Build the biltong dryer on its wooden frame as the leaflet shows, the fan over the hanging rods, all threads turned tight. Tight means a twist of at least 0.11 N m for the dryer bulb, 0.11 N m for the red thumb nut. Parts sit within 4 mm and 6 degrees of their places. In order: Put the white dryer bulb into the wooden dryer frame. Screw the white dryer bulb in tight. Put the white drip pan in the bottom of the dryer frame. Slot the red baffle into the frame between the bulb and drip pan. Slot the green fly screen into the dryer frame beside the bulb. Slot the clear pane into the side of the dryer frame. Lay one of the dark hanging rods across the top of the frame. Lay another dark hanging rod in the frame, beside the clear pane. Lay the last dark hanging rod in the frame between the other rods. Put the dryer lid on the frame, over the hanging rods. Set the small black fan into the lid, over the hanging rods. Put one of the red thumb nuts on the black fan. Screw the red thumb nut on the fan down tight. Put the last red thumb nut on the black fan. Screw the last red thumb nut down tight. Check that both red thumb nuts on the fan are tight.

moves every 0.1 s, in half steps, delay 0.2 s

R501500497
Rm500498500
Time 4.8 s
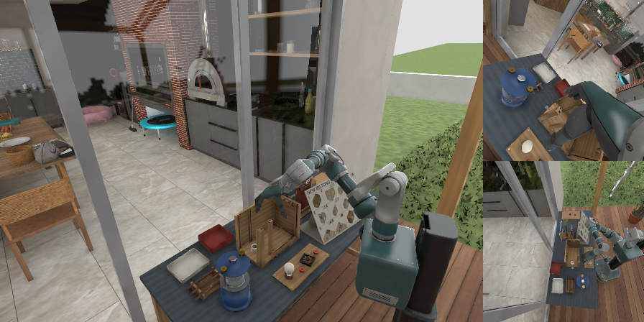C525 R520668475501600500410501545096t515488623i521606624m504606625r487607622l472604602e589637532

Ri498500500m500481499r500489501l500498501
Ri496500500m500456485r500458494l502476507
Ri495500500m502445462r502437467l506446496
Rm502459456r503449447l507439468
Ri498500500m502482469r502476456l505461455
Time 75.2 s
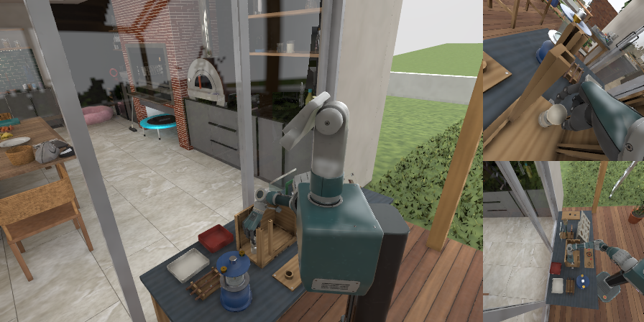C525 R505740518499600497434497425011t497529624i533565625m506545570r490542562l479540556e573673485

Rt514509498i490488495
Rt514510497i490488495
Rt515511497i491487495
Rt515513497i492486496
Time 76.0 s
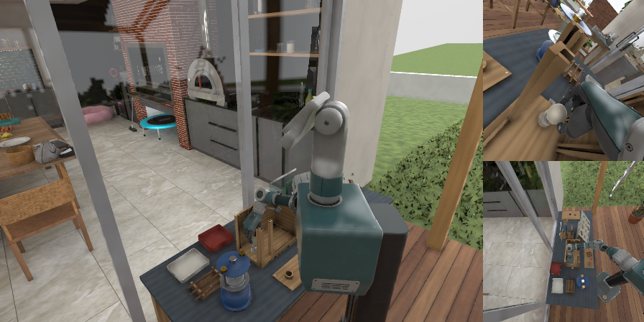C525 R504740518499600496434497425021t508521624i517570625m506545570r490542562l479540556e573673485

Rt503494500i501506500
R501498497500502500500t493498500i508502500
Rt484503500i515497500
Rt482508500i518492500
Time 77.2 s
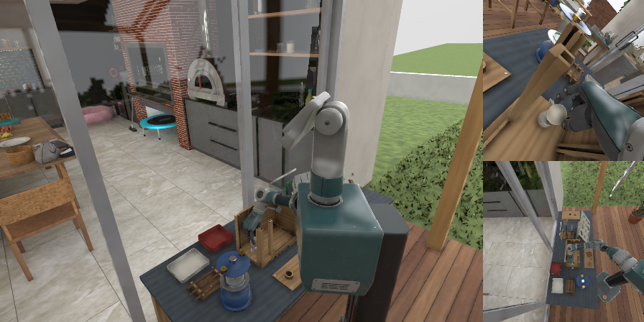C525 R504740518499600496434496425011t498529624i533565625m506545570r490542562l479540556e573673485

Rt515508498i489489495
Rt517508498i489489495
Rt519509498i490488496
Rt518509498i493487496
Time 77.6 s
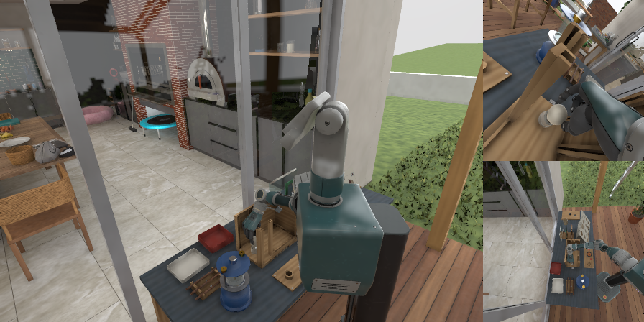C525 R504740518499600496434496425014t500527623i524568625m506545570r490542562l479540556e573673485

Rt517510498i496488497
Rt511507499i498490498
Rt510498501i499500500
Rt509489502i499508501
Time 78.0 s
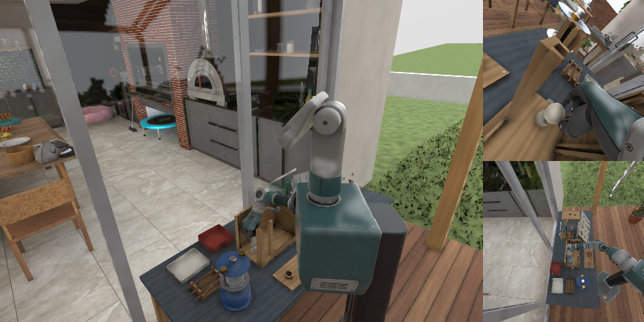C525 R503740519498600497434496425014t505527623i516567624m506545570r490542562l479540556e573673485

Rt509488501i500508500
Ri500506500
hold
hold
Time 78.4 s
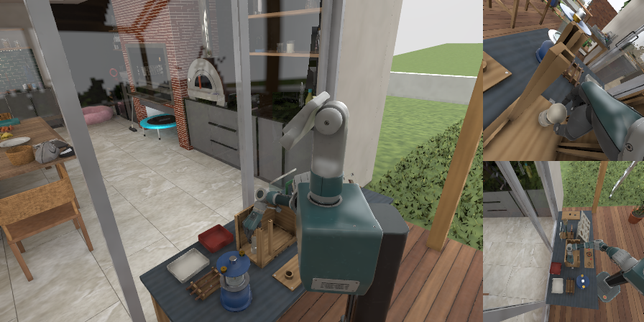C525 R505740518499600497434497425030t514515624i515575625m506545570r490542562l479540556e574673485

hold
Rt500501500m500500501r500500501
Rt501502501i500502501m500499504r500498504l500500502
Rm500499504
R501492497t501500500m500499503
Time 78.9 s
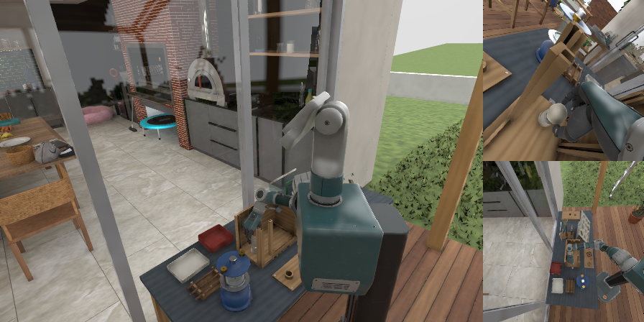C525 R505740518499600497434497425031t514515624i515576625m506545570r490542562l479540556e573673485

R501470497i500501500r500500501l500499501
R501442497t500498500i500502500
R501420497
R502408495t500498500i500502500l500500501
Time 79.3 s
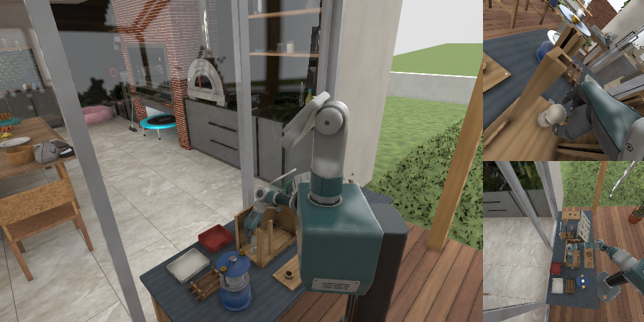C525 R505734518499600497433497425031t515515624i515579626m506543574r490540566l478539559e575671485

R502402495
R500402496t500498500i500502500
R500404496
R501410497t500498500
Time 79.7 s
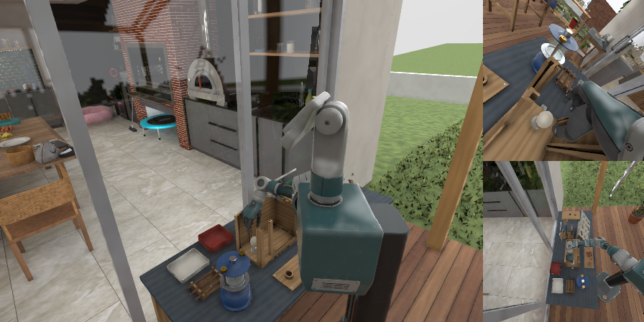C525 R505718518499600497433497425034t515513624i515581626m506543574r490540566l478539559e580666488

R501426497
R501446497
R500470496
hold
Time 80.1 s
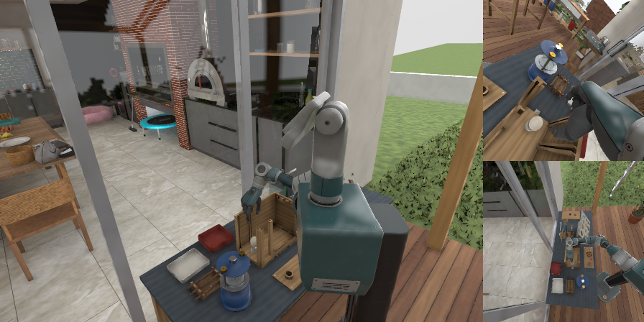C525 R505701518499600497433497425036t515512624i515582626m506543574r490540566l478539560e581663491

hold
hold
hold
Ri500501500
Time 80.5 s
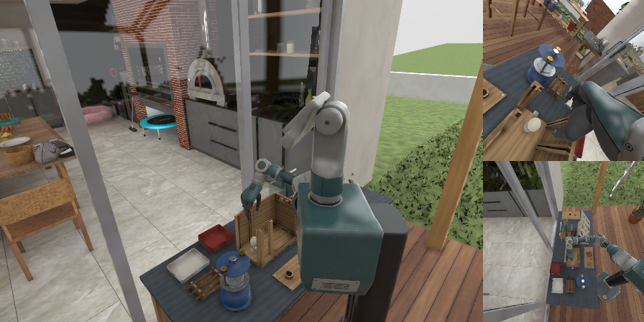C525 R505699518499600497433497425036t515511624i515582626m506543574r490540566l478539560e581662491

Rt500497501i501505501m500500506
Rt500489501i504513501m499503523
Rt500482500i505519499m499532545
Rt501481498i506517498m500558543
Ri506511498m501552527
Rt500494498m502534505
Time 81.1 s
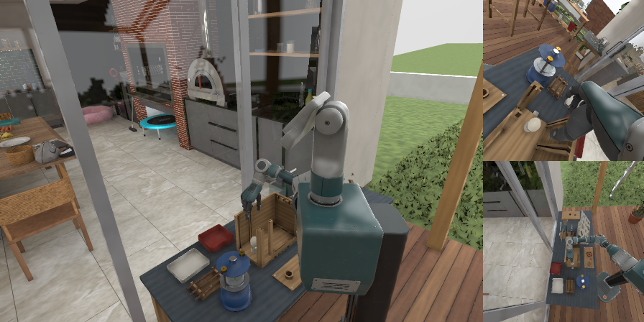C525 R505699518499600497433497425077t515494625i520601625m505571620r490540566l478539560e581662491

Rm501514499
hold
hold
hold
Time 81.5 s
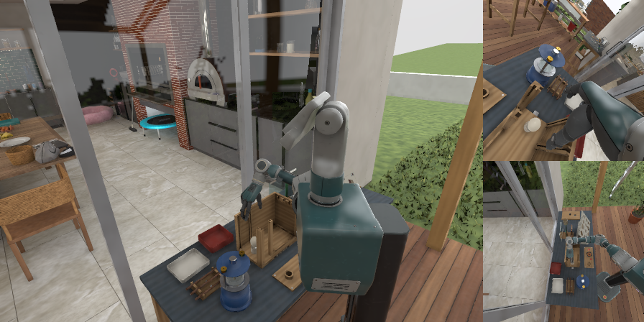C525 R505699518499600497433497425096t515488623i524606624m507605625r490540566l478539560e581662491

hold
B496495500
B488486500
B477475501
B470467501
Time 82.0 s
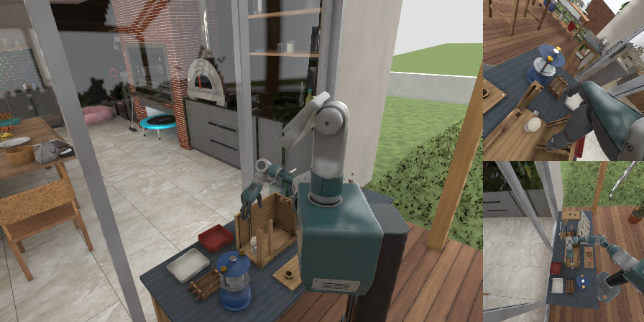C525 R507699520499600497434497425096t515488623i524606624m507606625r490540566l478539560e583662493

B468464501
B471468501
B478476501
B489488501
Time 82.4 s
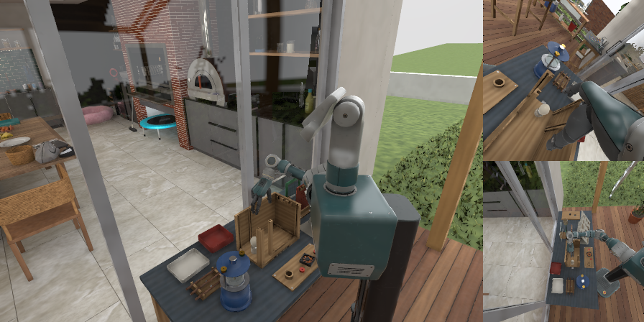C525 R521699532499600496434496425096t515488623i524606624m507606625r490540566l478539560e596662505

hold
hold
hold
hold
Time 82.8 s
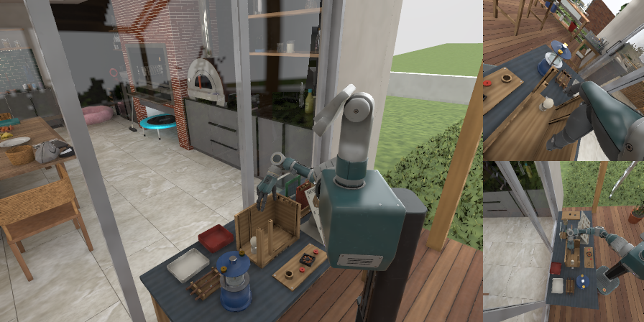C525 R522698533499600497434497425096t515488623i524606624m507606625r490540566l478539560e599662507

hold
hold
hold
hold
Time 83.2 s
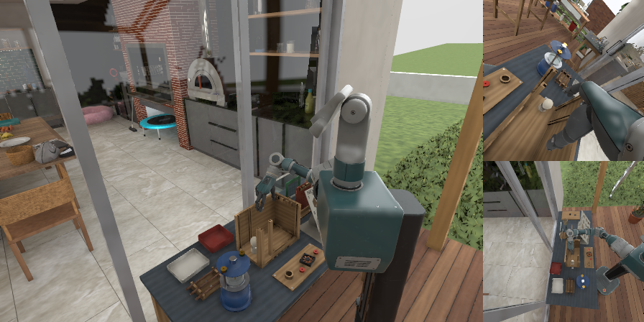C525 R523699534499600496434497425096t515488623i524606624m507606625r490540566l478539560e599662507

hold
hold
hold
hold
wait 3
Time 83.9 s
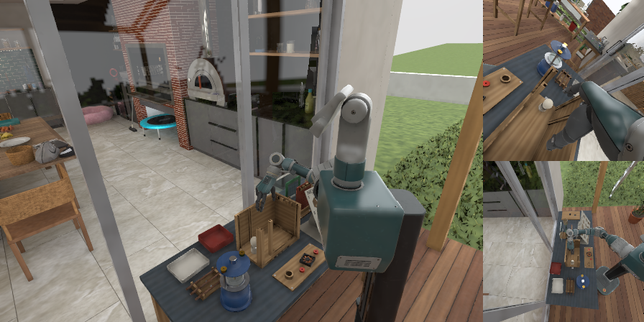C525 R523699534499600497434497425096t515488623i524606624m507606625r490540566l478539560e599662507

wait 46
R494496492502508499500t500510502i500496501m500495500
R483494484502518499500t500516502i500490501m500490500
R467496470502528499500t500516501i500488501m500488500
R451502456503534496500t500512500i500488500m500488500
R439506446503536496500t500510500i500489500m500488500
R432510440503538496500t500513500i500489500m500488500
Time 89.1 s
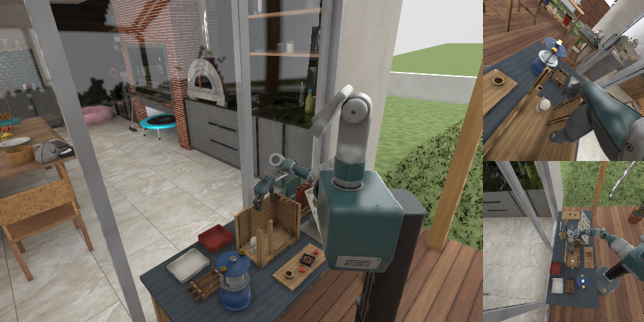C525 R518698530500600498424498435076t515504625i524594626m506595625r490540566l478539560e599665505

R427512440503538496500t500515500i500489500m500488500
R425514441503536496500i500489500m500488500
R425518444501536497500t500509500i500488500m500488500
R425522444501536497500t500509500i500487500m500488500
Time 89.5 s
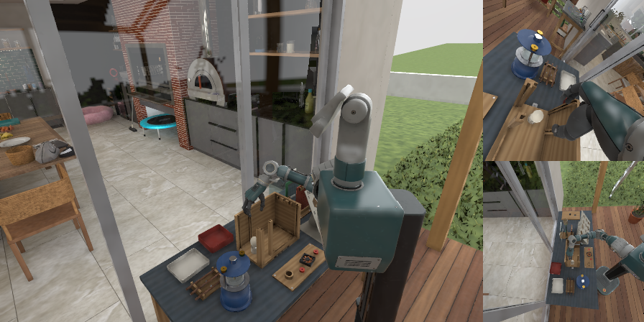C525 R502701518504600500408504460043t515521625i524578626m506578625r490540566l478539560e595669503

R423524449501536497500t500509500i500488500m500488500e444532488
R421528455501536497500t501503499i500497499m500498499
R420532457501536497500i500497500m500499500
R422534461500536496500t500500499i500498500m500499500
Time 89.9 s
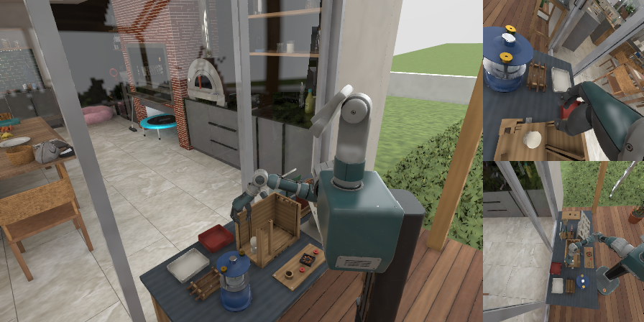C525 R486706508507600500402507484020t515530624i524565626m506565625r490540566l478539560e584675501

R422534465498534496500t500506499i499495499m500495499r500500499l501500499
R421536468498534496500t500499501i500498500m500499500r500499500l501500500
R420540471501534497500t500499501i500499500m500499500
R421542473501534497500t500503499i500497499m500498499r500500499l500500499
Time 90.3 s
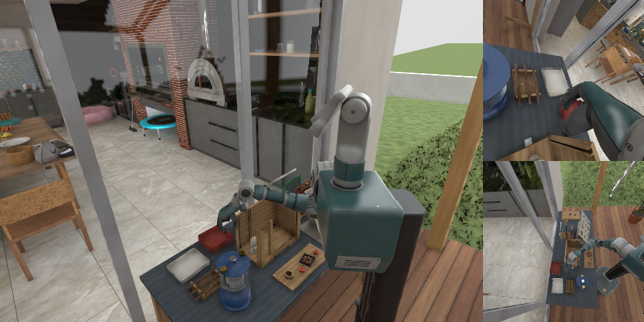C525 R472713501510599498401510505016t515532623i523562625m506563624r490540565l479539559e568682496

R422544474498534496500t500501500i500499500m500500501r500501500l500500501
R425546475498534496500t500506499i499498500m500498500r500501499l500500499
R426550477500534496500t500499501i500502501m500500501r500500501l500500501
R429556480500534496500
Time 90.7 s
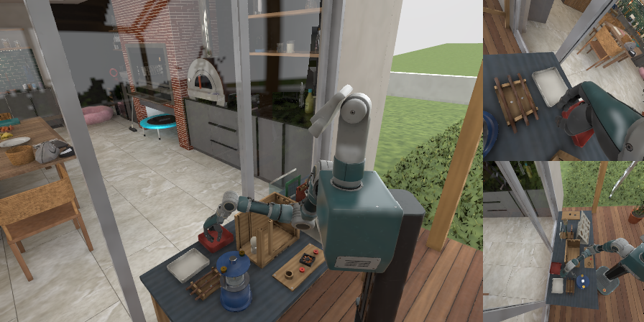C525 R453723495513599494406514531014t515532624i524560625m506563625r490540565l479539559e551686486

R434560480498536496500
R442566482498538496500
R453570486499536498500
R466570490499532498500
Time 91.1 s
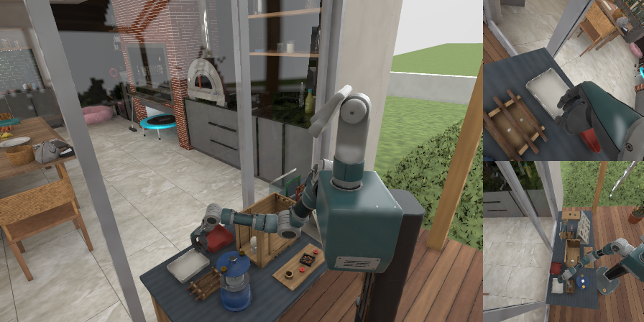C525 R439736491515598490418518554015t515532624i524562626m506563625r490540566l479539560e535686475

R481564494497524499500
R494552496497516499500
R502530499500508500500
hold
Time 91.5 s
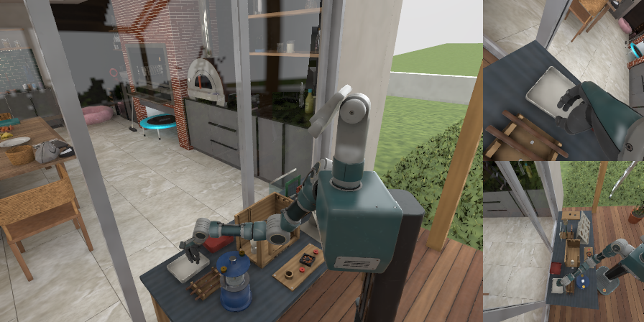C525 R434748489515598486429520567016t515532624i524562626m506563625r490540566l479539560e527685469

hold
hold
hold
hold
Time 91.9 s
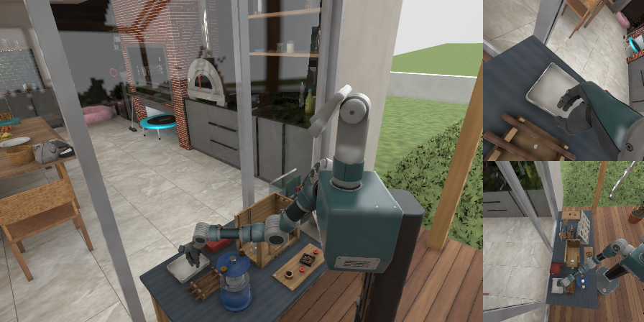C525 R434750489514598486429520568016t515532624i524562626m506563625r490540566l479539560e527685468

R504516494502500499500
R504534491
R504544491502500499500
R502538495
R503522496
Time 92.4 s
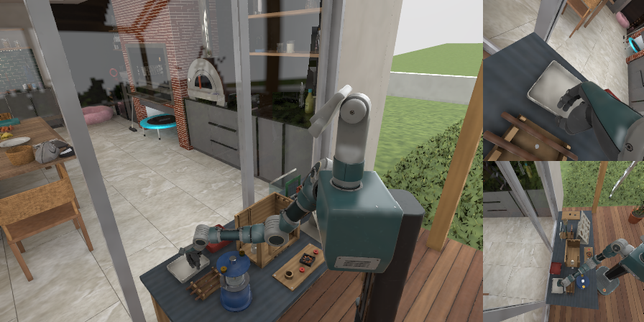C525 R435756488515598487429520568016t515532624i524562626m506563625r490540566l479539560e526684467

hold
hold
R502498499t500503500i500497500m500497500
Rt500505500i500494500m500495500
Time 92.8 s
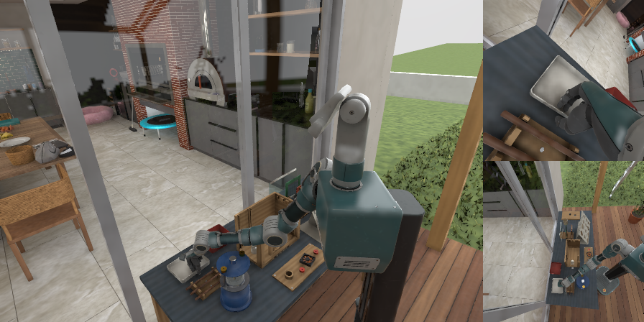C525 R435759488515598487429520568016t515532624i524562626m506563625r490540566l479539560e525684466

Rt500505500m500495500
Rt500505500i500494500m500495500
Rt500505500i500494500m500495500
Rt500505500i500494500m500495500
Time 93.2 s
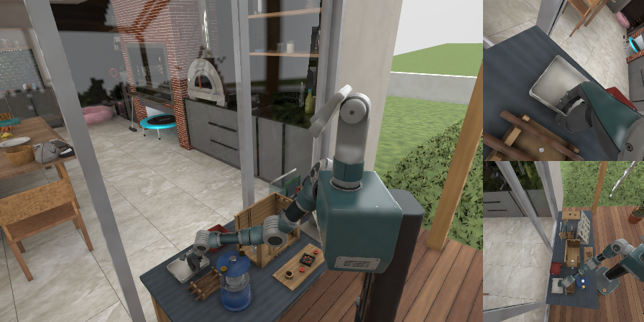C525 R435759488515598487430520568003t515537625i524555626m506556625r490540566l479539560e525684467

Rt500501500i500497499m500499500
Rt501516494i498492496m499494496r500500499l500500499
Rt503530485i496485492m499488492r500500497l500500497
Rt506540476i495482490m498484489l501500497
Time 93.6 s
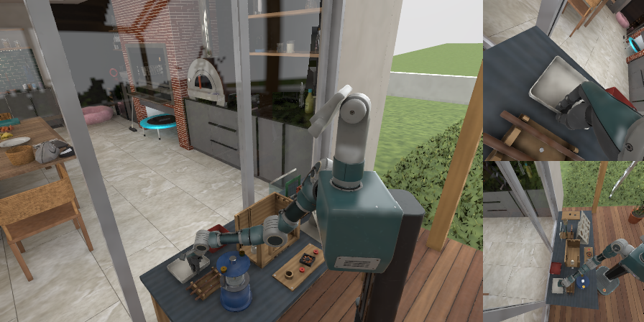C525 R435759488515598487430520568000t515538625i524551626m506552624r490540566l479539559e525684467

Rt506539477m498485491r500500497
R501494497t505539477i493480490m497484491r500500497l501501498
R503480496504500503500t505538478m497483491l500500498
R503462496507500505500r500500497l500500498e521510510
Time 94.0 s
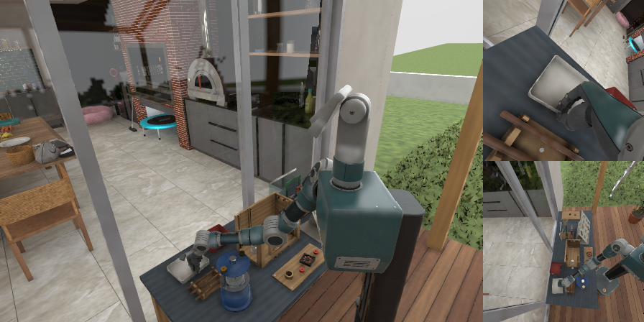C525 R435758488515598487429519568000t515540624i524552626m507552624r490540562l479540556e525684466

R504452496508500507500r500500497l500500498e526512512
R505450497509500509500e523510511
R503450496507500510500t506538478r500501497l500501498
R503452496506500508500
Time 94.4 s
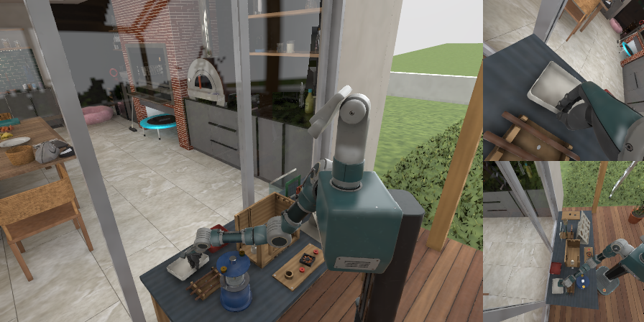C525 R435749488509599493429511569000t515541624i525552626m507553625r491540559l479540554e530687468

R503454496506500508500t506537479m498481489r499501498l500501498
R504458498508500507500
R502472499t506536479i493479489m498480487r499501499l500501499
R503488496
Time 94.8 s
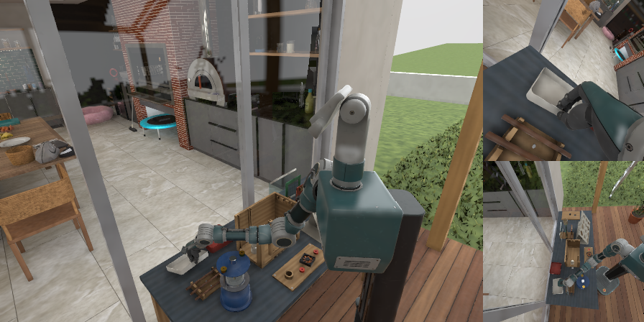C525 R435742488504600497428505569000t515542623i525552626m506554626r490541557l478541552e534688469

hold
R501498497i493478489r500502500
hold
hold
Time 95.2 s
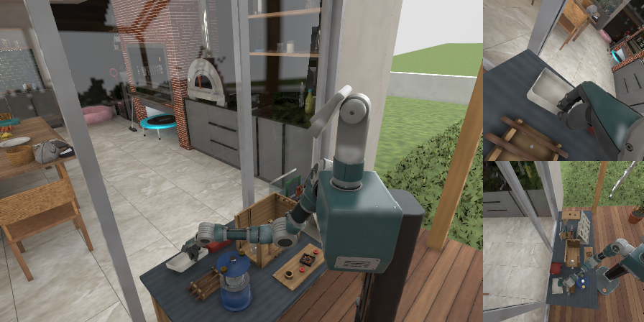C525 R435740488504600498428504569000t515542623i525552626m506554626r490543556l478542551e534688469

R504470500504500503500
R507442505505502506500
R514420515506502508500
R523416524508502507500
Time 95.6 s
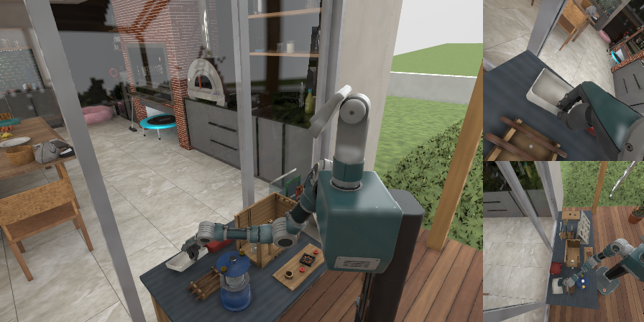C525 R435733489502600500429501570000t515542623i525552626m506554626r490543556l478542551e536689469

R528418533508502507500
R531422540508504507500
R535428547507504505500t507535480m498479487
R540432552507502505500
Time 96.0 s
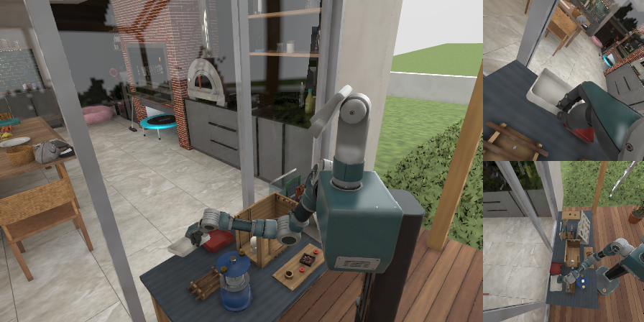C525 R440717497497600505430494571000t515542623i525552626m506554626r490543556l478542551e540689474

R544438556508502507500
R549440556510502506500e540490545
R556448553508504507500
R565452548507504505500
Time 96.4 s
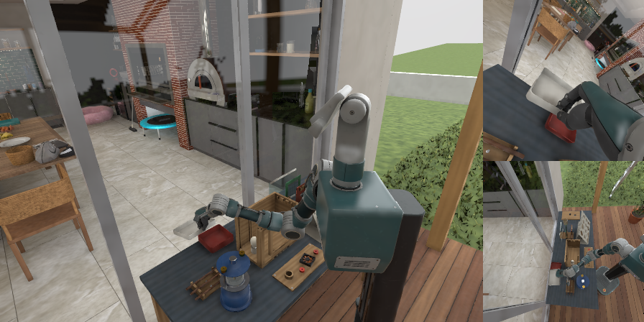C525 R448707507493599510431488572000t515542624i525552626m507554626r490543556l478542551e547688482

R573460542507502505500
R578464539507502505500
R583472532507502505500
R588476527507502505500
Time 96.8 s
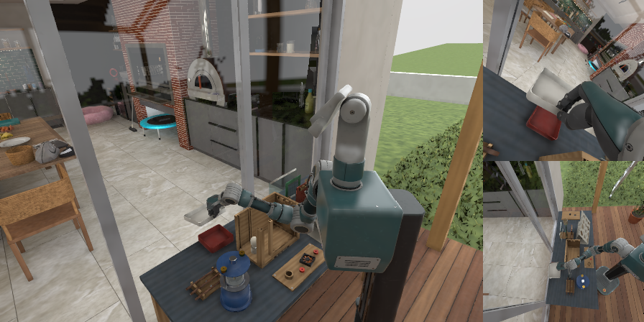C525 R462698517489598514434482573000t515542624i525552626m507554626r490543556l478542551e560687488

R590482522506502504500t507535480i492477488m497479486
R592486518506502504500
R592490514e597488496
R593494511504502503500e599484488
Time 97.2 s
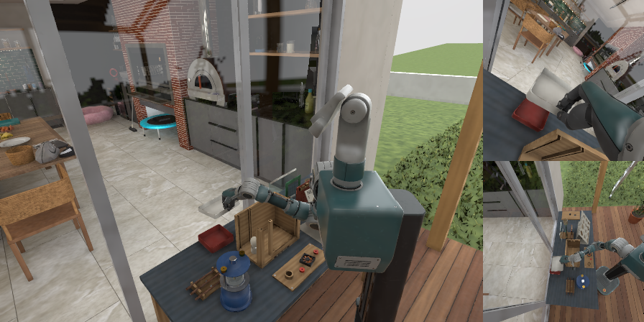C525 R480694523487597519435477573000t515542624i525552626m507554626r490543556l478542551e578686489

R594496509504502503500
R595498506506502504500
R594498504
R594500504504500503500
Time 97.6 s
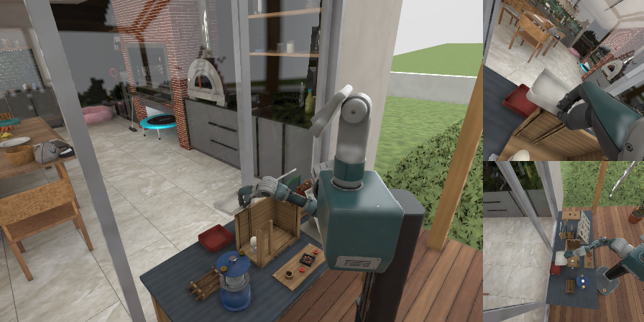C525 R501694526484596522437473573000t515542624i525552626m507554626r490543556l478542551e598683484

R592504505504500503500
R592506505504502503500e593458444
R592506505504502503500e589452441
R592506505505502502500e584446440
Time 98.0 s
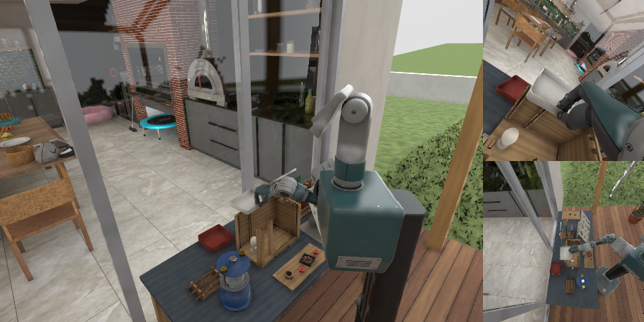C525 R518694527483596523438471573000t515542624i525552626m507554626r490543556l478542551e618676473

R589508504505502502500e576446437
R581512504504502503500t508535481m497478486e562446442
R564518503e544458451
R544520502503500501500e527470464
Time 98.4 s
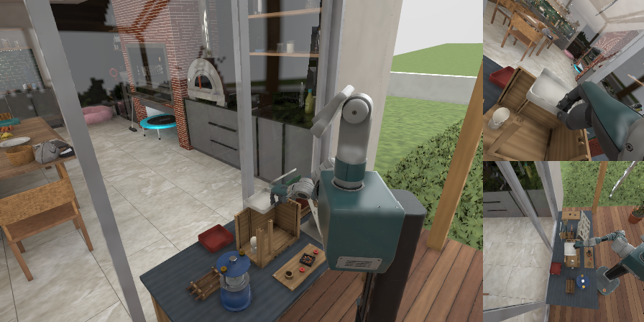C525 R538696529482595527439468573000t516542624i525552626m507554626r490543556l478542551e633665460

R521514501
hold
hold
hold
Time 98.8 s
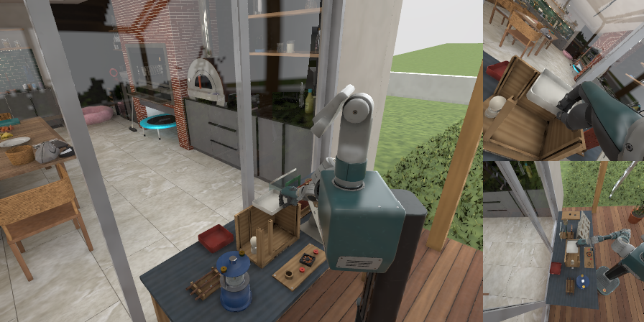C525 R543699529481594527439467572000t516541624i525552626m507554626r490543556l478542551e637661455

hold
hold
hold
R496500497
R495500498
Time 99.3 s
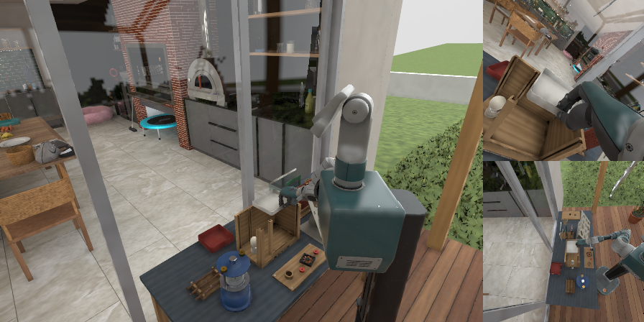C525 R543699529481594527439467572000t516541624i525552626m507554626r490543556l478542551e637661455

hold
hold
hold
R500514500501502502500
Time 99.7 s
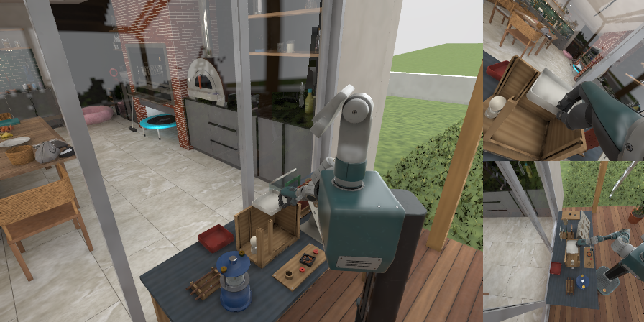C525 R542699529481594527439467572000t516541624i525552626m507554626r490543556l478542551e636661455

R501532502501504502500
R501552502
R497564499
R497576499t509535480m497478484
